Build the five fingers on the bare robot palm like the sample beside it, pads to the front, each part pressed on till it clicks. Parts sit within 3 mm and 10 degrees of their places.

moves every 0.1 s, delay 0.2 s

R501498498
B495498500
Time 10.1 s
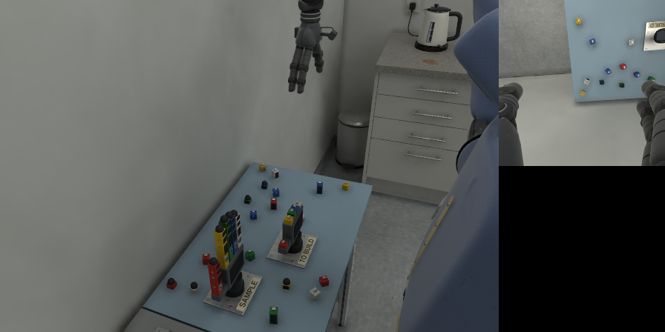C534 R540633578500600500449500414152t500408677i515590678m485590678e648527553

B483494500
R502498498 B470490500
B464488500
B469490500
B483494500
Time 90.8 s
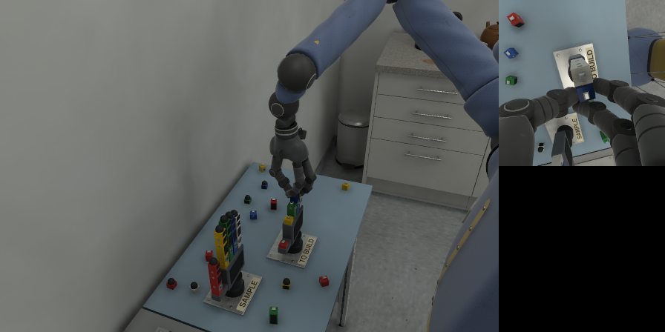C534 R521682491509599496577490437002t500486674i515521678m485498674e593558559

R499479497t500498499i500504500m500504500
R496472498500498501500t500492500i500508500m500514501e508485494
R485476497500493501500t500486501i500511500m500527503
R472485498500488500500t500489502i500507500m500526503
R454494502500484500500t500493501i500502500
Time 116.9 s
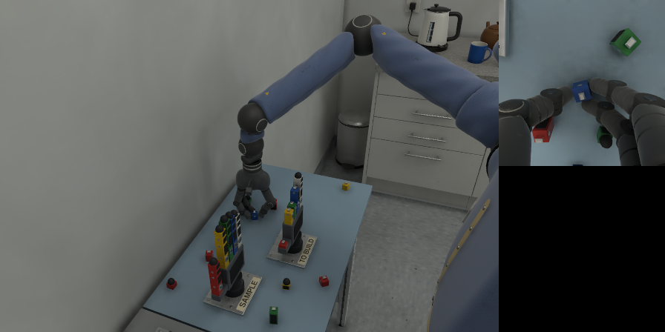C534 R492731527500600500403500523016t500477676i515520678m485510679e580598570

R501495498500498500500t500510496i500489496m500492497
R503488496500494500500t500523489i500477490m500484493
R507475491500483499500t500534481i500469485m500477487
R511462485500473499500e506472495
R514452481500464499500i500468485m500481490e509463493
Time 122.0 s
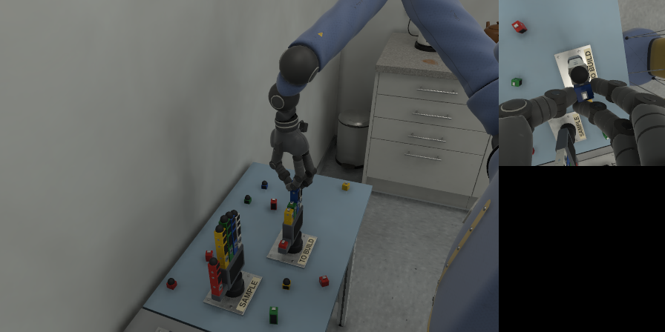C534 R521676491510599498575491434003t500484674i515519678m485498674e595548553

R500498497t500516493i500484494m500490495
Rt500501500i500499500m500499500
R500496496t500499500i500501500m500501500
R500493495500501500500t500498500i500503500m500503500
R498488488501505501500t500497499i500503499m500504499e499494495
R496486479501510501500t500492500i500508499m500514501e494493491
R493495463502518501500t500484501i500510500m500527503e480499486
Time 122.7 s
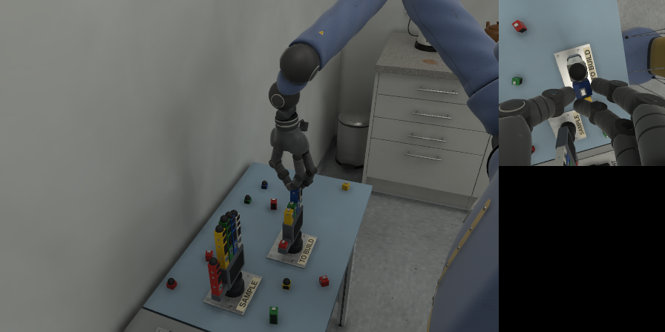C534 R521675490509600498574492433008t500480675i515521678m485500674e595548553

R489508451502525502500t500488502i500507500m500525503e466507482
R486524443502529502500t500495502i500504501m500519503e453516479
R485536440502530503500m500509501e445525477
R486546439502531503500e440533473
R487550438501531503500m500502500e439537469
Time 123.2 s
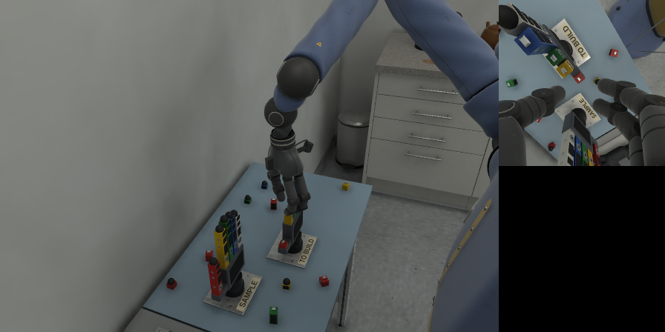C534 R516676470507600499546496411039t500467676i515530678m485526677e581547543

R487551438500531503500e440541466
R487550440500530503500e444543463
R488547446500527504500e451544463
R490542454500523503500e460540467
R494528469500516502500
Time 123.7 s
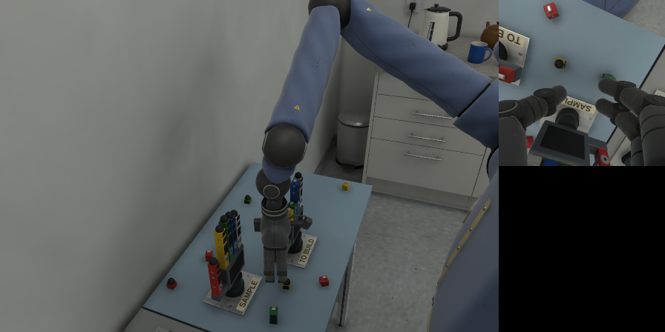C534 R507705436503600500486501401040t500468676i515531678m485530678e548566524

R497515484500508502500
R499505494499503502500
hold
hold
hold
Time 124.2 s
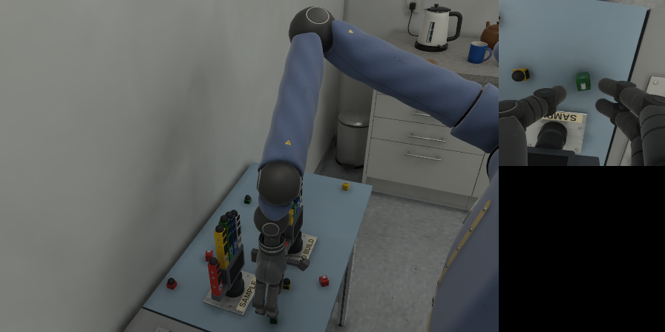C534 R504716424500600500466500406040t500468676i515531678m485530678e535578514

hold
hold
R500500499
R500500500
hold
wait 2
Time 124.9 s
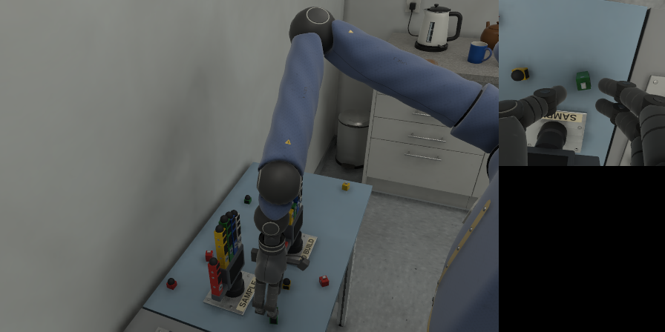C534 R504716424500600500467500406040t500468676i515531678m485530678e536578514

R501507499t500505500i500495500m500495500
R501514499
R501519499i500495500
R501519499501500500500t500505500i500495500m500495500
R501514499t500505500i500495500m500495500e495509496
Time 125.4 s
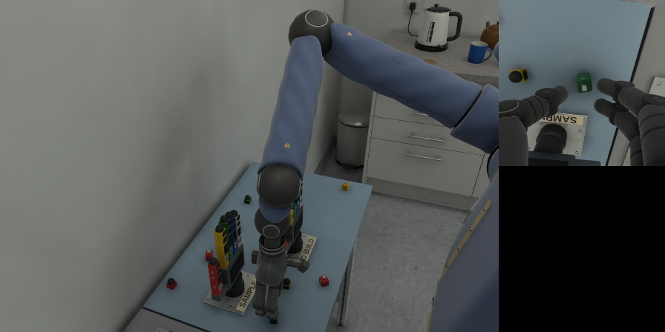C534 R504719425500600500467500406034t500472676i515528678m485527678e535581514

R501508498i500495500
R500503498500500500500t500505500i500494500m500495500
Rt500505500i500495500m500495500
Ri500494500m500495500
Rt500499500i500499500m500495500
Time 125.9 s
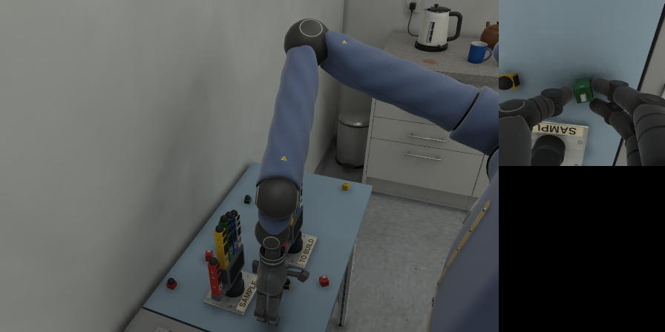C534 R504726425500600501467501406022t500477676i515522678m485522678e532585513

Rm500495500
R501500499i500500499m500495500
Rm500495500
Rm500495500
Rm500495500
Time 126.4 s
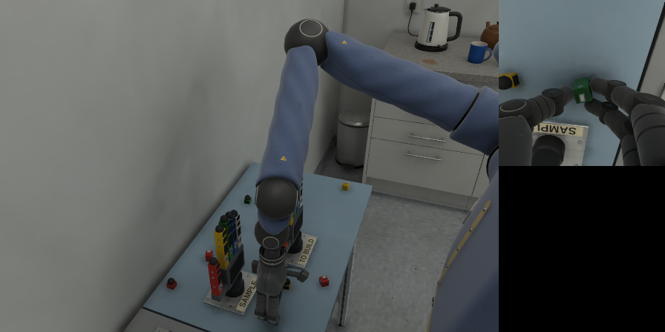C534 R504726425500600500467500406017t500478677i515520679m485515678e532585513

Rm500498500
Rt500512496i500491497m500492496
R500498499t500519492i500486494m500487493
R500495499t500519492i500485494m500487493
R501489500500499500500t500520491i500481492m500488494
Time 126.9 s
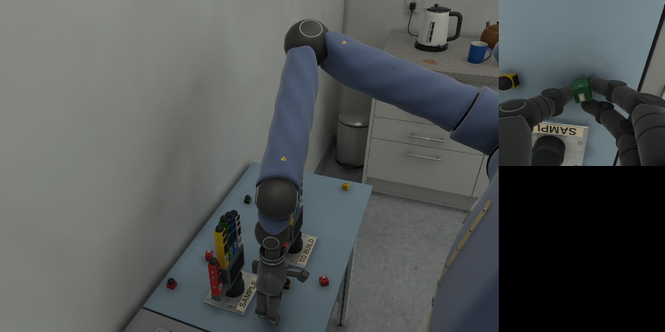C534 R504726425500600500467500406013t500479676i515519678m485509678e532585513

R503476507500495499500t500523489i500477491m500487494
R504463517500490499500i500477490e521472518
R507453531500483499500t500526487i500474489m500485493e533462529
R510450543499476498500t500529484i500471487m500483491e543459536
R511448550499472497500t500532482i500469485m500481490
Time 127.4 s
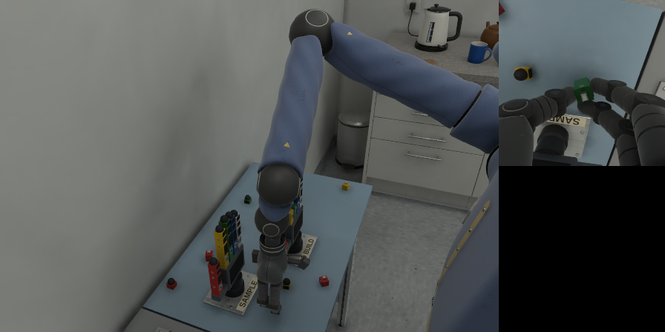C534 R505717428501600500474500404007t500483675i515519678m485505675e537578517

R512448553499470497500i500468485m500481490
R512448554499469497500t500532482i500467484e557464536
R512448554499469497500e558465531
R511449554499469497500e557469527
R511453553499470497500e555473523
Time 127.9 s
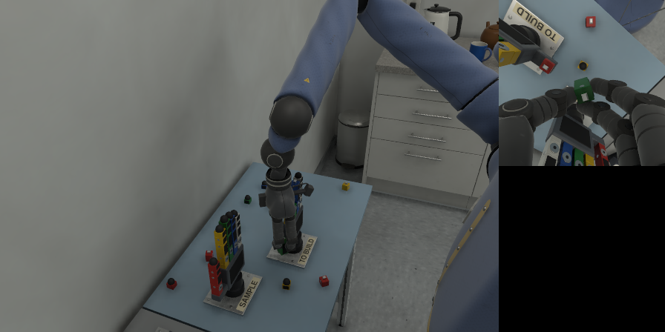C534 R512690455504600499524498403005t500484675i515519678m485503675e565556537

R510465548498473497500e546481518
R509477540499477497500
R506489526500485498500
R503496513500492499500
R500499504m500483491
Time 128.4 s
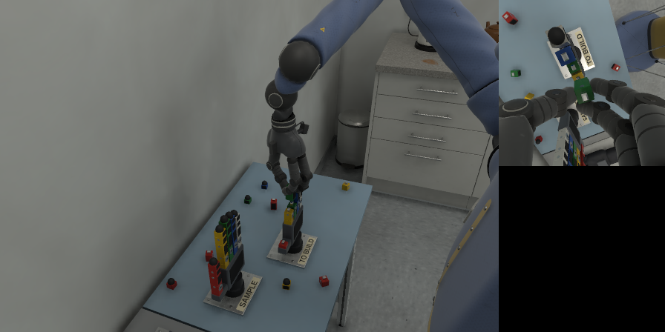C534 R518669481508600497568492427005t500484675i515519678m485503675e592544548

hold
R500499498501500500500
hold
hold
hold
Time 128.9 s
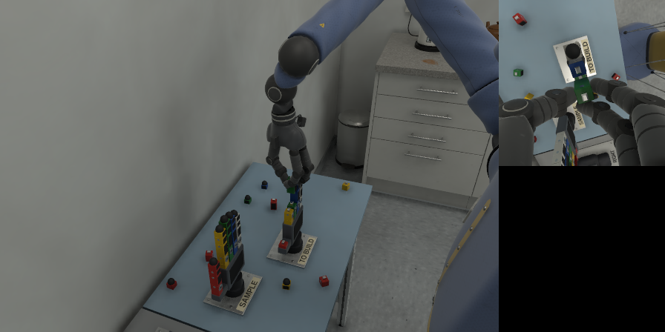C534 R518669485509600497573492433005t500484675i515519678m485503675e594543549

R502499500500499501500i500466483m500484492
R502502501500498501500
R502515500500498501500
R501527499e489514505
R500522499e490512504
R500510499
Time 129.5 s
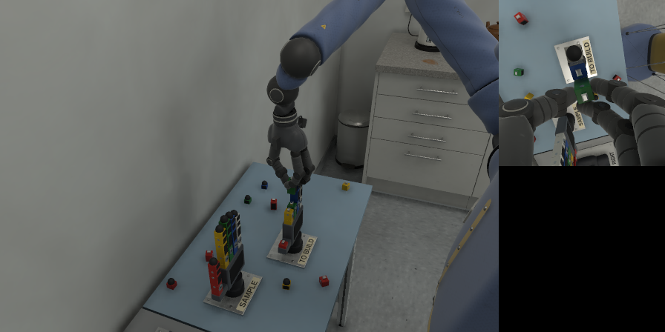C534 R519670486508600498575493434005t500484675i515519678m485503675e594545550

R501504498
R502505498
R501506498
R500507499
hold
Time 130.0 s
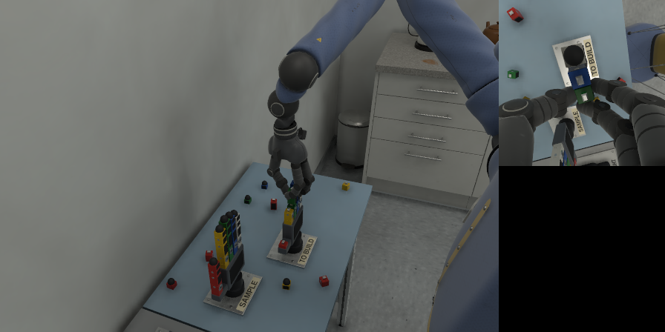C534 R519679486508600498575493434005t500484675i515519678m485503675e591548551

Ri500465482m500485493
R501501499
hold
R501502499
R501506499
R501510499
R501512499t500532482i500470487m500479488
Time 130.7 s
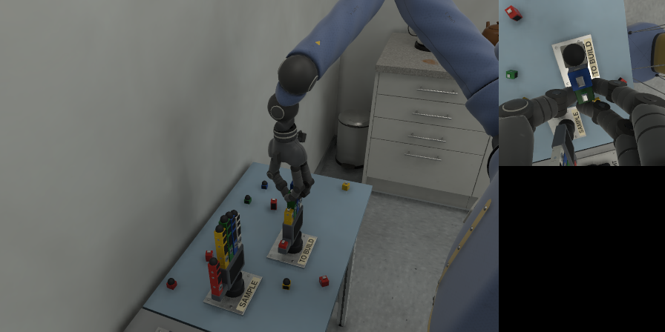C534 R519681485507600498575493434005t500484674i515519677m485503675e590550551

R501514499
hold
hold
R502506499
R502500499e503499500
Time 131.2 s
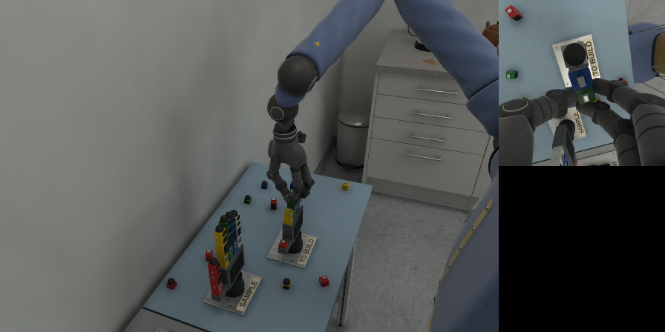C534 R519681485507600498575493434004t500485673i515520677m485503674e589550551

R502497499
R502496499
R502496499
hold
R501496499
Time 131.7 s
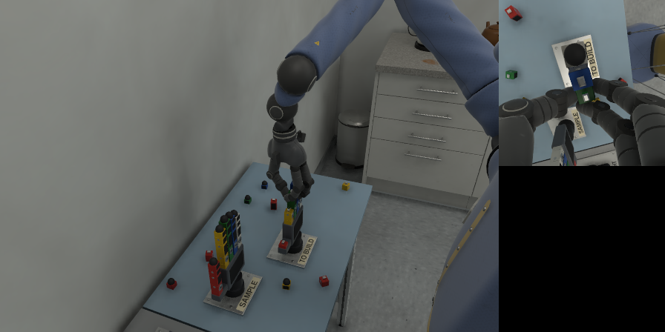C534 R519681485508600498575492434004t500485674i515520677m485503675e590549551

hold
Rt500524488i500476491m500484492
R501498498t500509497i500492498m500495498
R500498497t500499500i500501500m500501500
R500495497t500498500i500502500m500502500
R499490498501502500500t500497500i500503500m500504500
R495479499501507500500t500497500i500504500m500504500
R490472499501514501500t500486501i500512500m500524501
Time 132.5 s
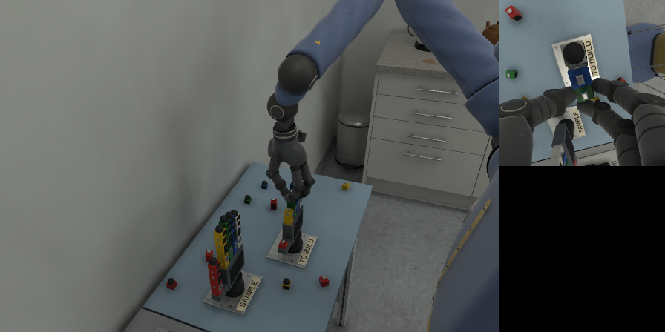C534 R519680485508600498575493434010t500481675i515522678m485504676e590549551

R482477500502525501500t500488501i500510500m500524502e499495495
R473486502503535500500t500491501i500505500e488501493
R468493501503541500500e482508494
R467499502503543501500i500498500e481512497
R468507502503544502500e478517498
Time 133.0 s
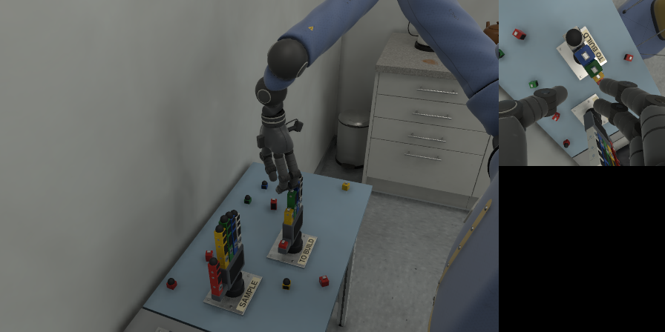C534 R509670486507600498540496409039t500469676i515532678m485528678e589546548

R468515502503544502500e474522499
R468529502502544501500e470531501
R467541501502544502500e467538502
R467549501502544502500e467543502
R467550502502544502500
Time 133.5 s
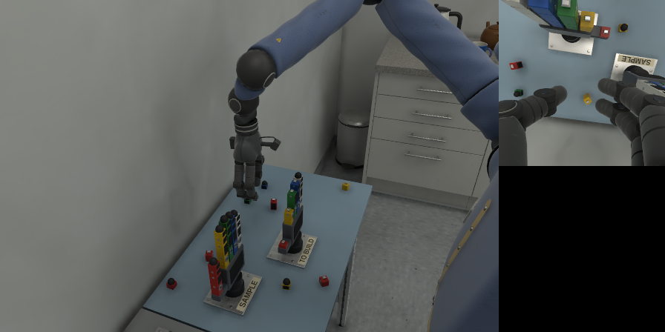C534 R491679488505600498461500408039t500469676i515530678m485530678e576556546

R468550502502544503500
R469550501502544503500e472548500
R472547501501539503500e475544498
R476541501501533502500e480540498
R484528500501522502500e487529499
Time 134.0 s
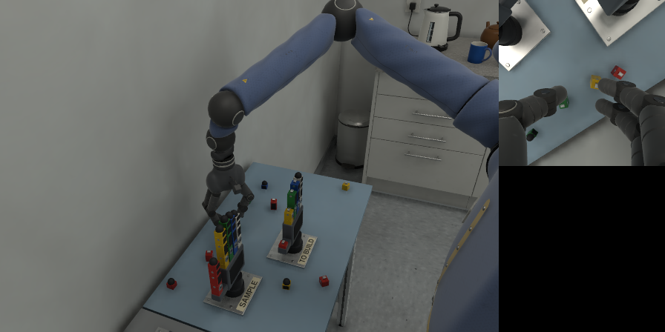C534 R474706490502600499406502465039t500469676i515530678m485530678e559579546

R492515499501511502500e493517500
R498504499500504502500e498507501
R500500499500501501500
hold
R500499499
